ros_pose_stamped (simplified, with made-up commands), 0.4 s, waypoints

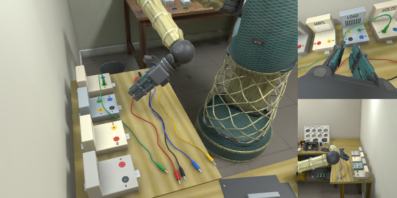R 843 -256 111, 59 -47 -65, -78 -53 -33, 22. Base. Camera 1343 184 688, -59 -44 -68, -60 80 0
pose: {position: {x: 0.8426, y: -0.2557, z: 0.1107}, orientation: {x: 0.770, y: -0.484, z: 0.414, w: 0.047}}
gripper: {position: 0.0217}
base: {forward: 0.0000, left: 0.0000, turn_left: 0.000}

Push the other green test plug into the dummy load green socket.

pose: {position: {x: 0.8986, y: -0.1773, z: 0.1101}, orientation: {x: 0.749, y: -0.620, z: 0.233, w: -0.007}}
